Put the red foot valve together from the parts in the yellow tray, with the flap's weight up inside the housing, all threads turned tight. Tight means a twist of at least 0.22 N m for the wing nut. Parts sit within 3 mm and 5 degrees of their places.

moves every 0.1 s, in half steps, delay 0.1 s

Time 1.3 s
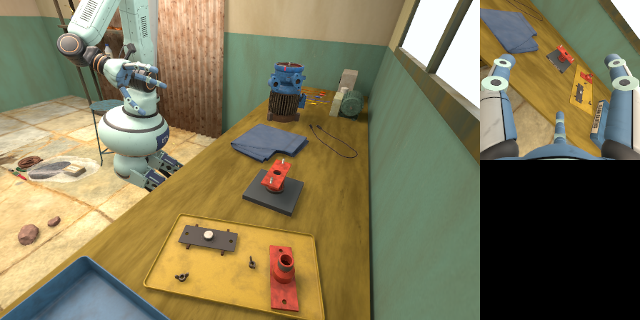C534 R431555429591539488492490401142t500418647i571541647m429541647e403474496

hold
B501499499
B502496498
B504491495
B507487493
B510483491
B512479488
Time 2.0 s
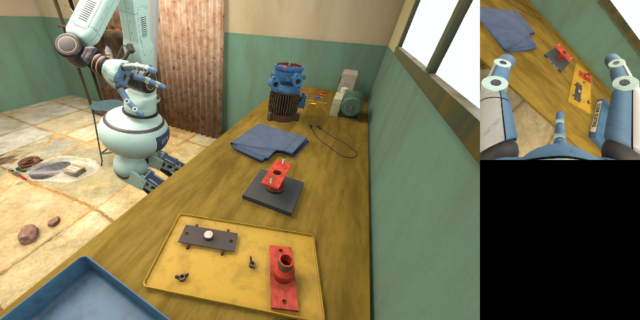C534 R431555425591539487491489401142t500418647i571541647m429541647e404474492

B513476486
B515473485
B516469483
B518467481
B519465480
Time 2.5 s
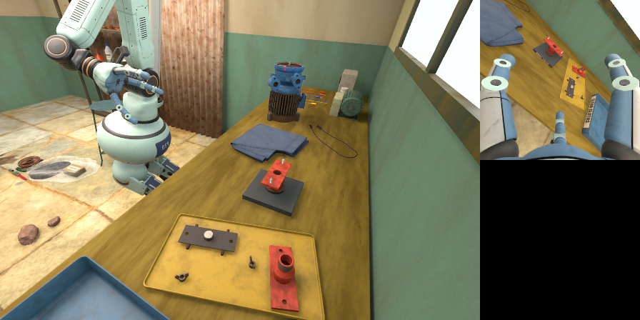C534 R432555409590539482485489402142t500418647i571541647m429541647e408474477

B519464480
B520462479
B521461478
B521461478
B520462478
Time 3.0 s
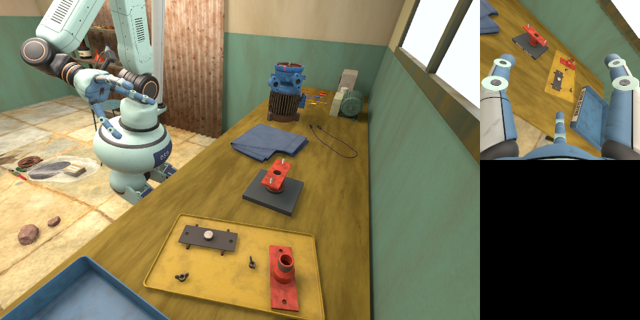C534 R432555385589539475478490403142t500418647i571541647m429541647e413474455

B519463479
B519464480
B519466481
B518468482
B516471483
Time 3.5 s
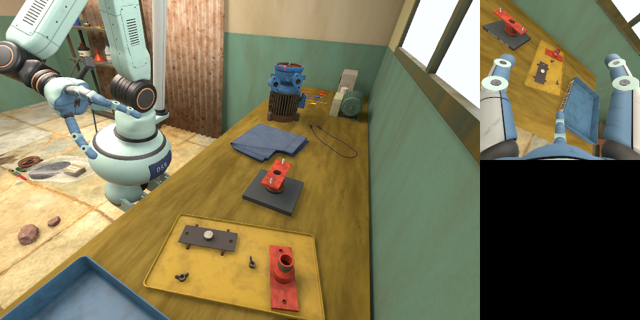C534 R429555361586539468470490405142t500418647i571541647m429541647e416474432

B514474485
B512477487
B510480489
B509484491
B507489494
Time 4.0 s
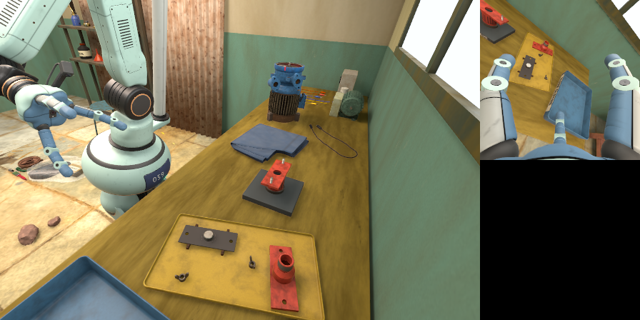C534 R426555344584539464465490407142t500418647i571541647m429541647e417474417

B504493496
hold
hold
hold
hold
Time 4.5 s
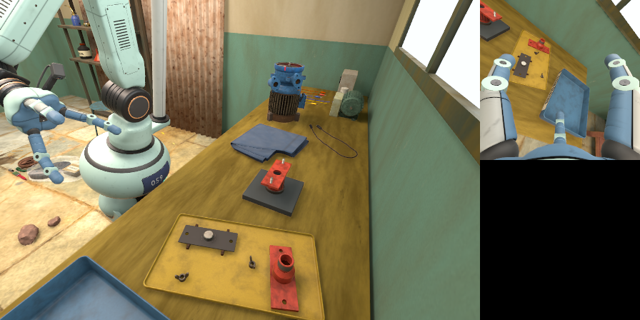C534 R425555341584539463464490407142t500418647i571541647m429541647e417474413

hold
hold
hold
R502500501501498504500t500511500i491495500m509495500
R507502504502496508500t500512500i490494500m510494500
R517504509505492515500t500511499i491495499m509495499
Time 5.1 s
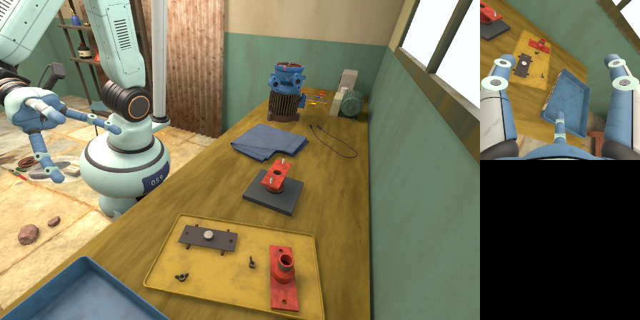C534 R426555341584540463464490407142t500421647i568539647m432539647e417474413

R522506512504488522500t500507499i491495499m509495499
R527504515504484528500t500506500i490495500m510495500
R531506518505484530500t500505500i489494500m511494500
R533508519505484530500t500506500i489494500m511494500
R532506517503482530500t500507500i490494500m510494500
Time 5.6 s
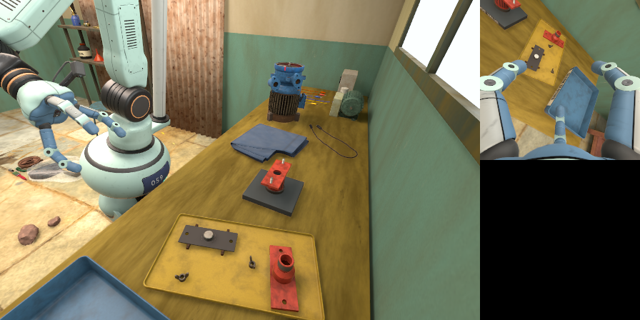C534 R432557345577559475478487403107t500436647i552530647m448530647e423474422

R534506517501482531500t500508500i490494500m510494500
R535508519501482531500t500508500i490494500m510494500
R536508521499482530500t500509500i490494500m510494500
R536510522496482528500t500509500i491495500m509495500
R539510524494480529500t500511500i496497500m504497500
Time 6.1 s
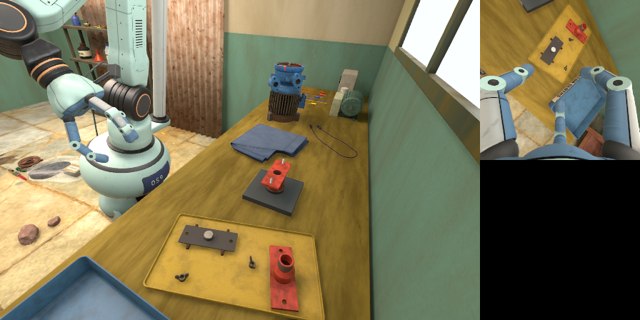C534 R440560350560579487499485401075t500448647i537521647m463521647e426474433

R540510523494478529500t500512500i497498500m503498500
R540510523491478526500t500501500
R540510523489478524500t500508498i487492496m513492496
R539510526488478522500t500505500i499500500m501500500
R531508518490484514500t500510498i491495497m509495497
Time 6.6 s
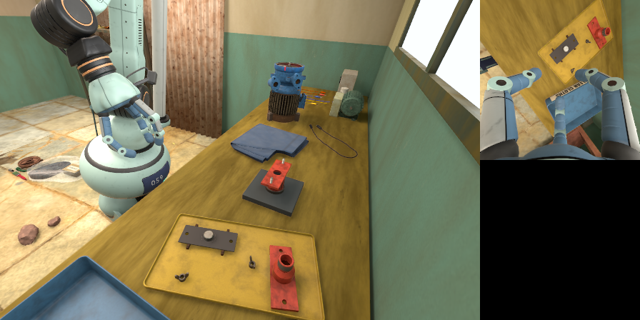C534 R450564357540591490523480405055t500460646i529517646m471517646e421474443

R515504508495492506500t500501501i506503502m495503502
Ri505503501m495503501
hold
hold
R505506494501498502500
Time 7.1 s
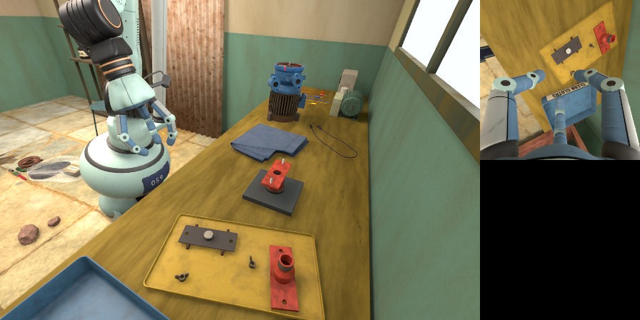C534 R454565359534593489532478408053t500465647i530517646m470517646e418474445

R511514488502494506500
R520528477503486511500
R532540469505480515500
R543552464505476517500
R550562464504474520500
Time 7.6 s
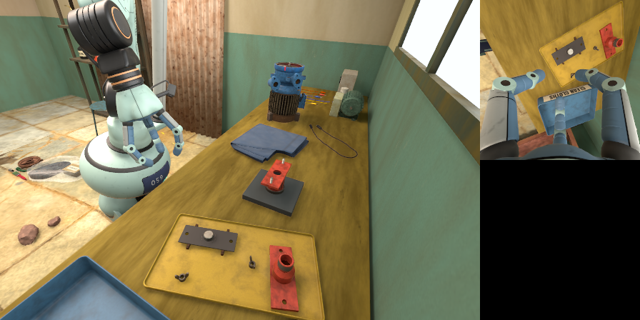C534 R458570355527596494542483411055t500465647i531518646m469518646e420473434

R555570467502472520500
R560572471501470518500
R564576476501470516500
R564578483500472515500
R555574489499476511500
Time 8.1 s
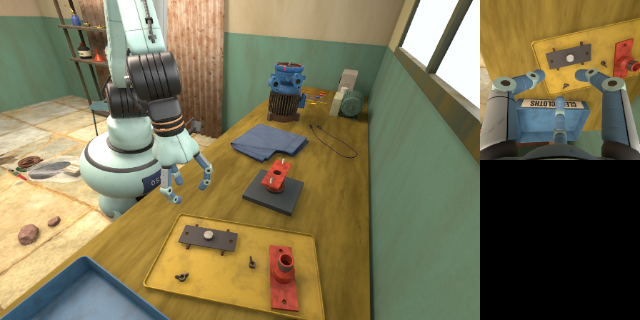C534 R473589346509600502566495425055t500465647i531518646m469518646e433478408

R542568494498480509500
R530566497498486507500
R520564498499492502500
R511552501500496500500
R502534501500498500500
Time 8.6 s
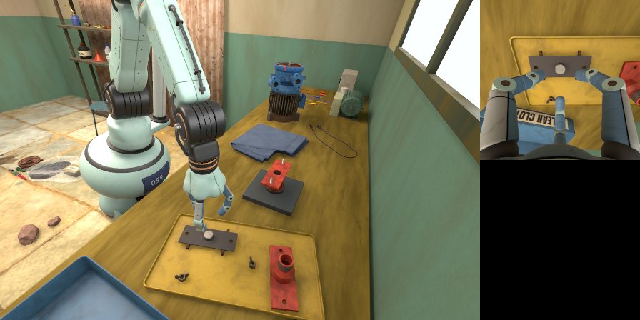C534 R483608345501600502578501437055t500465647i531518646m469518646e445488395

R501514502
hold
R500500500
hold
hold
R499512496t500505500i496498500m504498500
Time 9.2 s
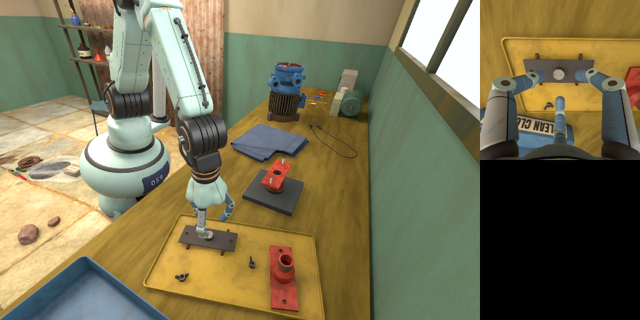C534 R484613345500600502578501438055t500465647i531518646m469518646e447490393

R496524495
R496534495t500505500i496498500m504498500
R496538495500502500500t500505500i496498500m504498500
R499536496t500505500i496498500m504498500
R499532498t500505500i496498500m504498500
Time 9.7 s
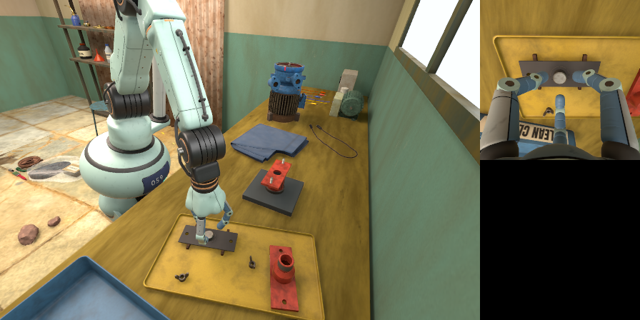C534 R483619344500600503578501437044t500471647i526516646m474516646e449493390

R500524500t500505500i496498500m504498500
R500514500t500505500i497498500m503498500
R500506500t500505500i497498500m503497500
Rt500505500i497497500m503498500
Rt500505500i496498500m504498500
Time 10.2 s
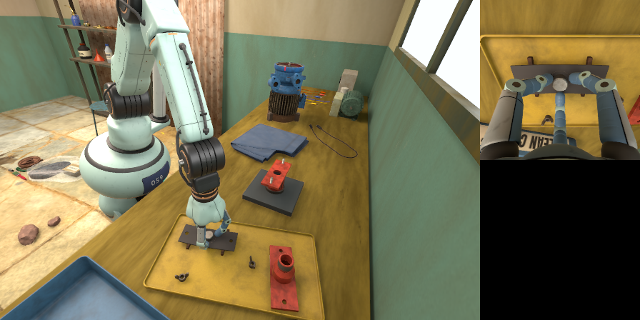C534 R483625343500600502578501437031t500479647i521513646m479512646e451496387

Rt500505500i496498500m504498500
Rt500500499i501500500m504498500
Rt500499499i501500500m504498500
Rt500499500m504498500
Rt500505498i493496497m506496497
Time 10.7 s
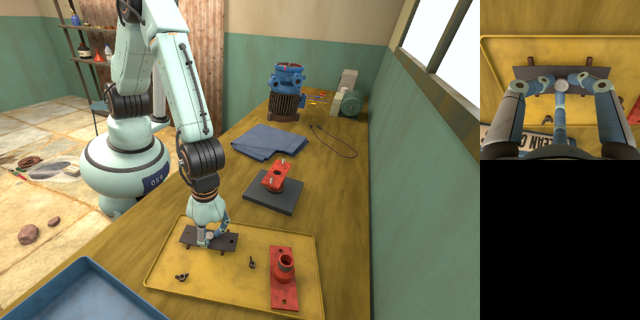C534 R483625343501600502578501437024t500482646i520512647m484510646e451496387

Rt500517492i478487488m520488488
Rt500524486i470483480m527484479
Rt500522487i472484481m526485480
Rm525486482
R500498500i473483482
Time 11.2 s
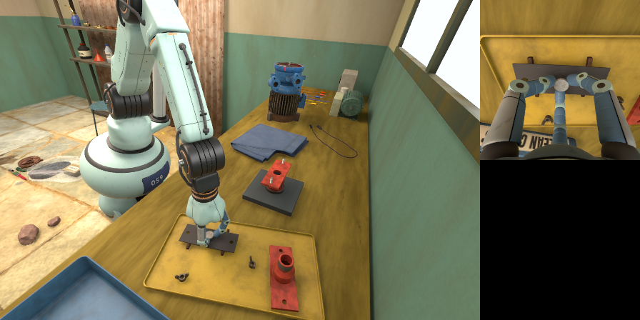C534 R483625343501600502578501437018t500484645i517511646m487507645e451496387

R500494500t500521488
R500492500
R500480500
R502466501498498501500
R506448505496496499500
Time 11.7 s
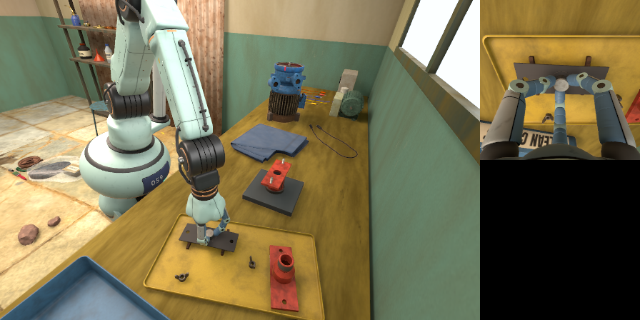C534 R483622343501600502578501437018t500484645i517511646m487508645e451494388

R514434510493492496500
R523426520489484491500
R530424531484478490500
R532424536480474489500
R531426541479474487500
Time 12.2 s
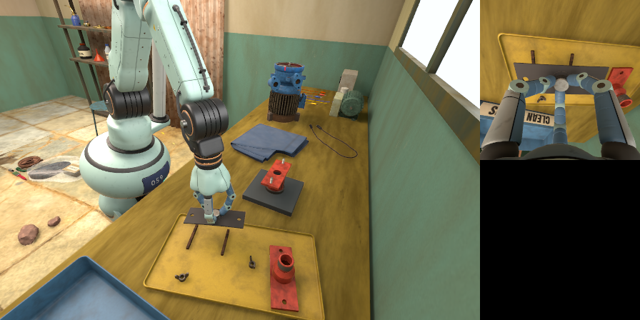C534 R488605347506600494584491447018t500484645i517511646m487508645e443485401

R530426543481474485500i474482481
R528428544481474485500
R525432547481472487500
R523436549483472486500
R524440551483470486500
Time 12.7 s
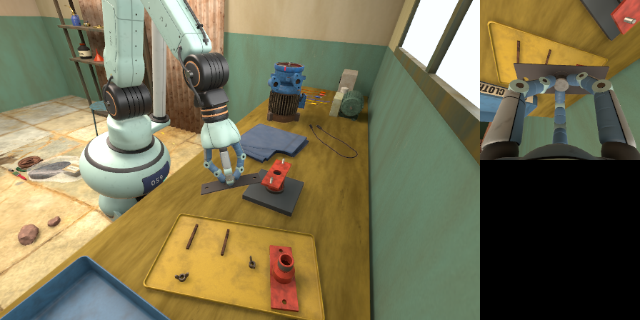C534 R496585359522595478592472473018t500484645i517511646m487508645e429475419

R525446553484470488500
R530462551488468493500
R538480549493468498500
R549498544498468507500
R556510541502468514500
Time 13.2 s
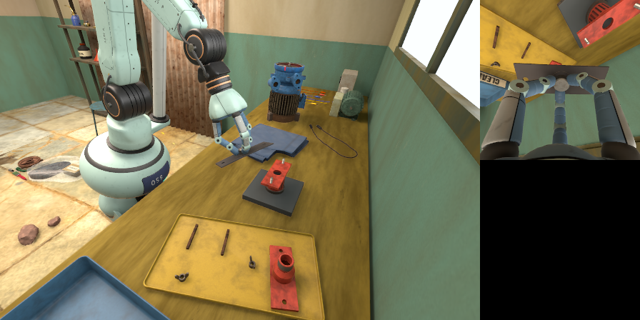C534 R504573372537590475593463504018t500484645i517511646m487508645e418473427

R560518538505468517500
R559520536506470519500
R557522537506472521500
R555524538507472523500
R553526538506472521500
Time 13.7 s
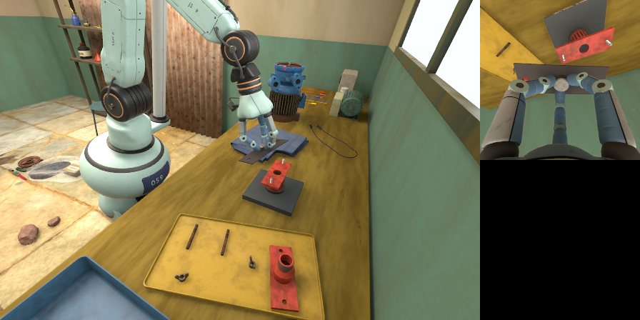C534 R519578383527596488593478530018t500484645i517511646m487508645e432476419

R550526541504474522500
R546530542504474522500
R542538542504476522500
R531550534505480515500
R522558525503486510500
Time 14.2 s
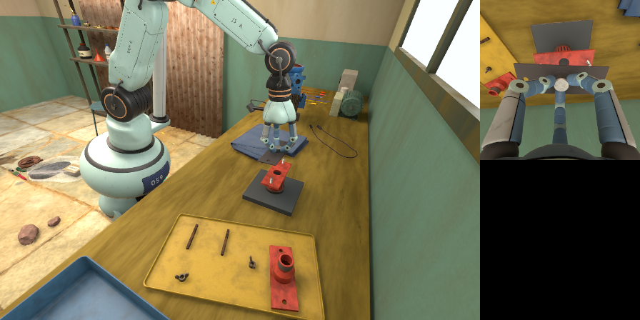C534 R532586394507600497585496552018t500484645i517511646m487508645e452485416

R510548512502494506500
R501534504501498502500
R500518500
hold
hold
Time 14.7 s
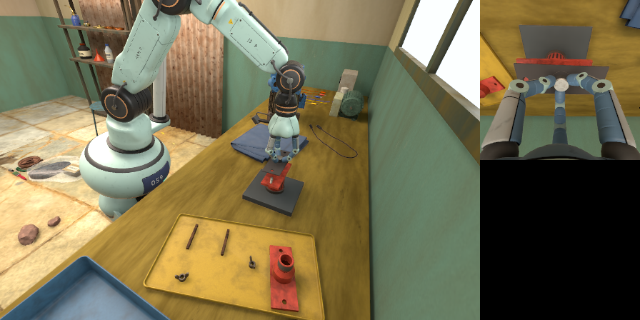C534 R535597398502600498582499557018t500484645i517511646m487508645e461490415

hold
Ri473481481m525487483
hold
hold
R498498494501498502500
R498496486
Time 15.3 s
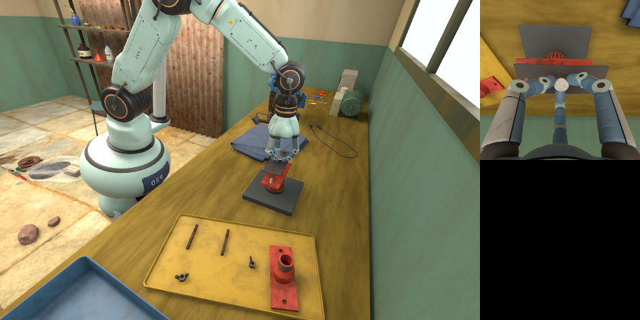C534 R535597398502600498582499557018t500484645i518510646m487508645e460490415

R497496482503498503500
R497496484503498503500
R499498490
R499500496500498500500
hold
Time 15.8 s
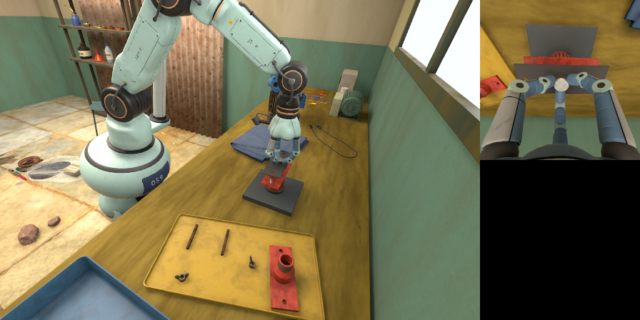C534 R534596394500600500581500559018t500484645i518510646m487508645e461491413

R500500500
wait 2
R500502500500502500500
R502506499
R502510499
R500514500
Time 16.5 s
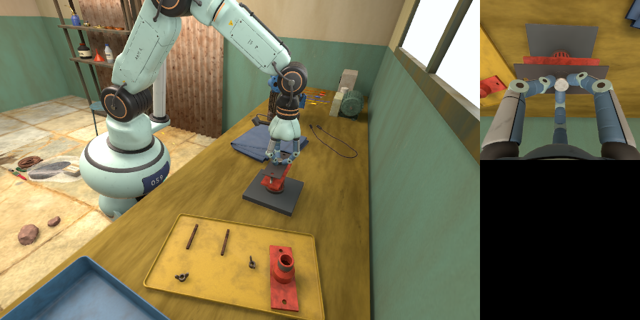C534 R534597394500600500581500559018t500484645i518510646m487508645e461491413

R498516501m524486484
R500518500
R502518499
R500520500
R500520500
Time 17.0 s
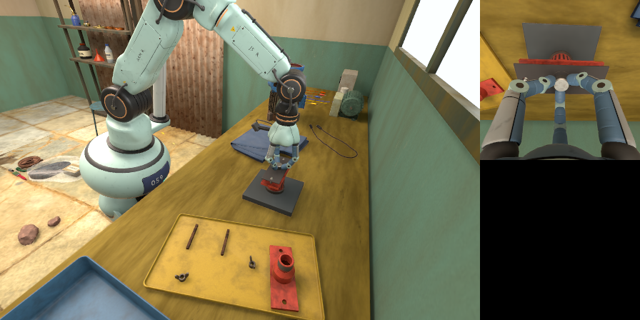C534 R534601394500600500581500559018t500484645i518510646m487508645e463493412

R500518500
R500512500
R500508500
hold
hold
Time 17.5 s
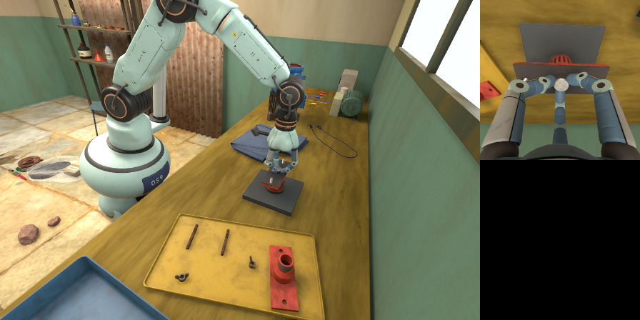C534 R534605394500600500581500559018t500484645i518510646m487508645e465494412

hold
Rt500511495i485490492m513493493
R500496500t500501500i499500500m501500500
R500494500t500498500i502501500m498501500
R500494500t500496500i503502500m497502500
Rt500489500i509504500m489506500
R500498500t500479500i517509500m481511500
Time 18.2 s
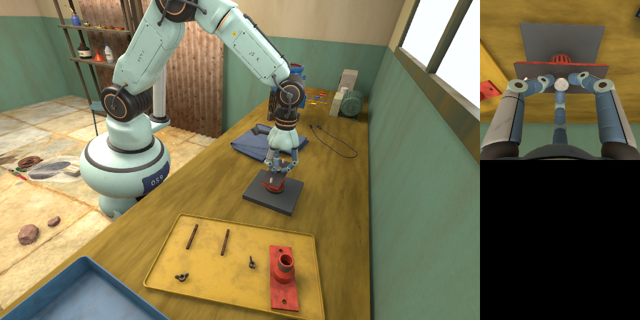C534 R534604394500600500581500559024t500481646i520512646m485509646e464494412

Rt500483500i512507500m484509500
hold
Ri501501500m496502500
R500498500
R500488500
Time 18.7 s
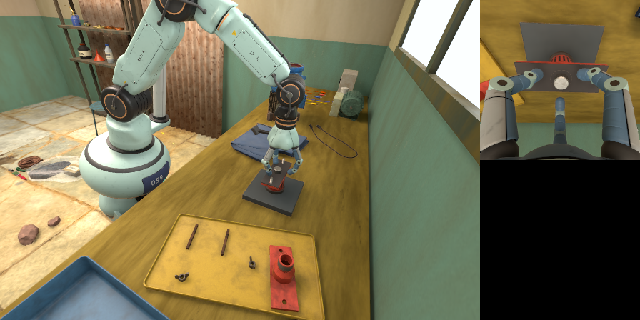C534 R534604394500600500581500559061t500461646i534520646m467519646e464494412

R499472498499500498500
R499452490498500494500
R496438478497498489500
R491438463492494480500
R487444450487490471500
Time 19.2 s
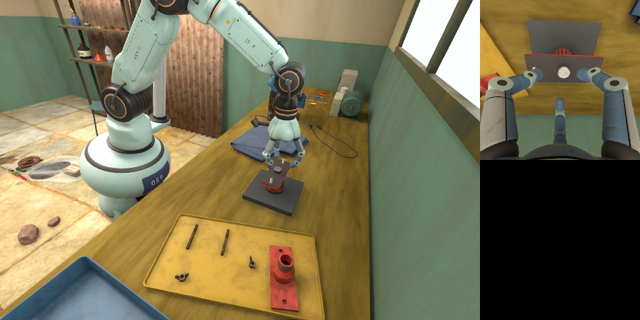C534 R534594392505600499581497559062t500461646i534520646m467519646e458489413

R484444442484490467500
R480444441480490468500
R478446440477490472500
R476446434475492474500
R481458422476492484500
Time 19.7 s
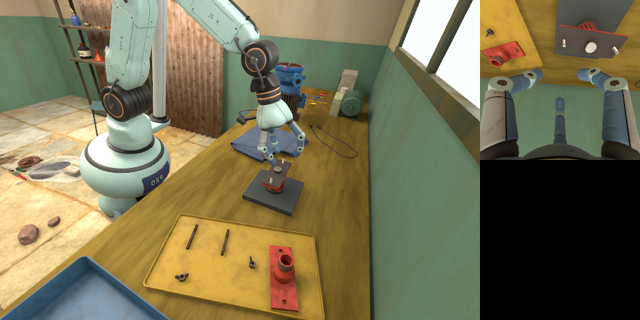C534 R530579376533593485572485568062t500461646i534520646m466519646e440479416

R489474409477490494500
R508498402488492508500
R525518396498492521500
R532536398505492530500
R529544401510494533500
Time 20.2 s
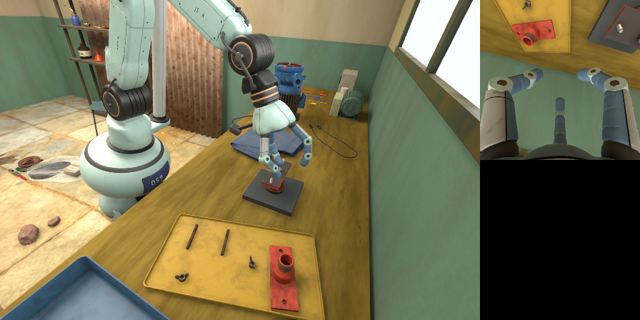C534 R530574352535591477565494576062t500461646i534520646m466519646e443482410

R518550407514494531500
R509554412517492528500
R498558419519490528500
R490560432518490524500
R488564453513494517500
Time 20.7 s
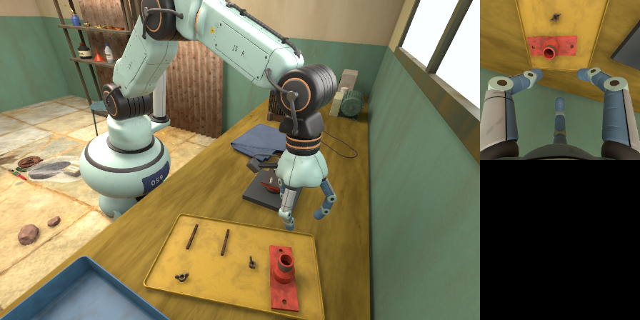C534 R533588328508599492559501580062t500461646i534520646m466519646e464505387

R490566474509496508500
R495552489503498503500
R499538496
R500518500
hold
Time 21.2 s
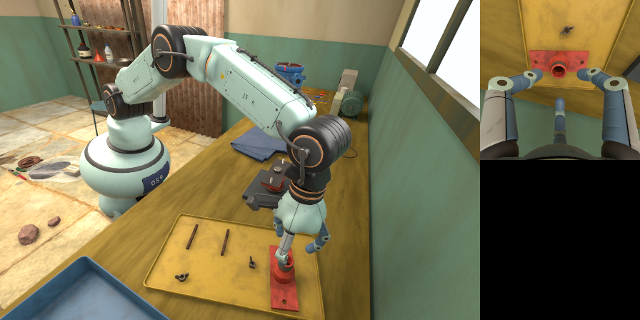C534 R531603321500600500556500583062t500461646i534520646m466519646e469520378

hold
hold
hold
R499512498t500504500i496497500m504498500
R499526498
R499538498t500504500i496497500
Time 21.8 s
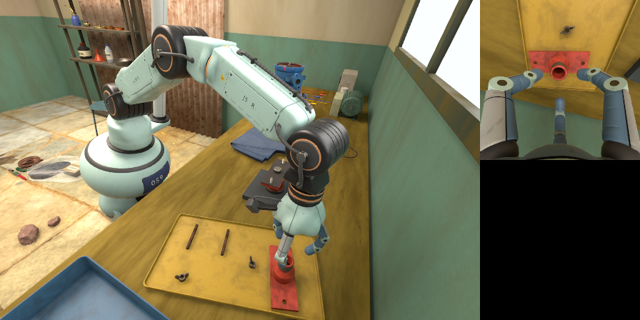C534 R531605321500600500556500583060t500462646i533519646m467519646e469520378

R499542498t500504500i496498500m503498500
R499538498500502500500t500504500i496498500m503498500
R498532499t500504500i496498500m503498500
R498524499t500504500i496498500m503498500
R500514500t500504500i496498500m503498500
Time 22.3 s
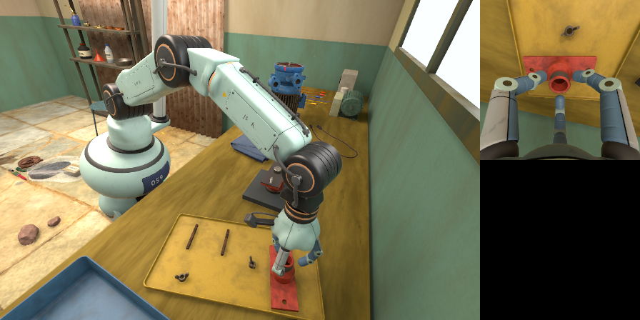C534 R530615320500600500557500582046t500469646i527515646m472516646e471524376

Ri496498500m503498500
R500502500t500504500i496498500m503498500
Ri496498500m503498500
R500500500t500504501i496498500m503498501
Rt500503501i499499500m499501501
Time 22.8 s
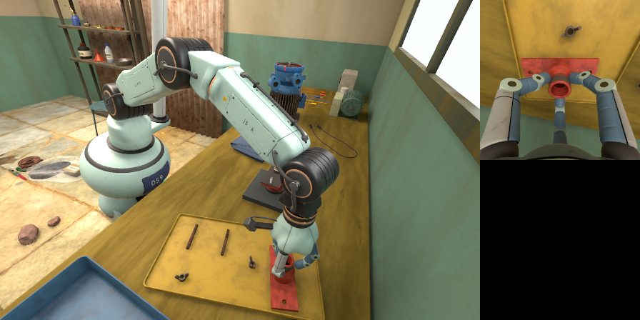C534 R530617320500600500557500582035t500475646i521512647m477513646e471525376

Rt500500499i499499499m501500500
Rt500510495i485491493m513492494
Rt500521489i473484483m526485484
Rt500528485i466480475m532482477
Rt500522489i473484482m525486485
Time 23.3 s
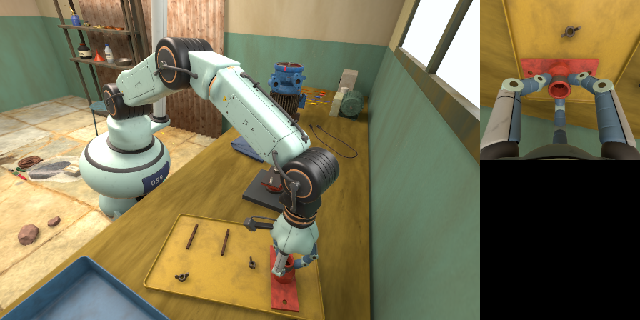C534 R530617320500600500557500582028t500477645i518511646m481511645e471525376

Rm524486485
Ri474483482
hold
hold
hold
R500496500
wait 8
Ri475482482m524485485
R498496501
hold
hold
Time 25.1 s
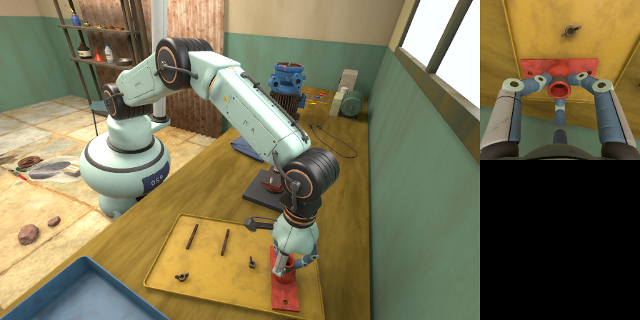C534 R530617320500600500557500582027t500477645i518511646m481511645e471525376

hold
R500494500
R500490500
R500486500
R501482502
R501466502t500523488i473481481m525484484
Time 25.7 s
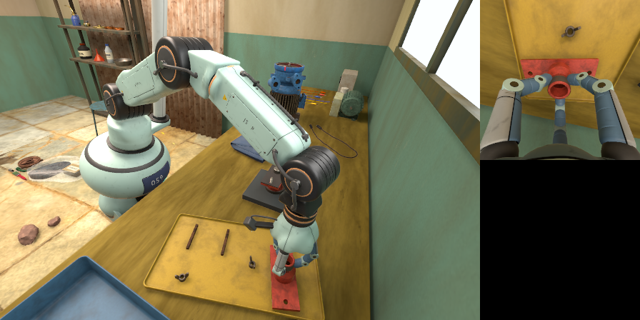C534 R530616320500600500557500582027t500477645i518511646m481511645e471524376

R502442506499500498500t500526485i470480476m528482480
R508426519494502494500t500529483i466478472m531480476
R512420534488506487500t500530482i465477471m533480475
R512418553484508482500
R510416568483508478500
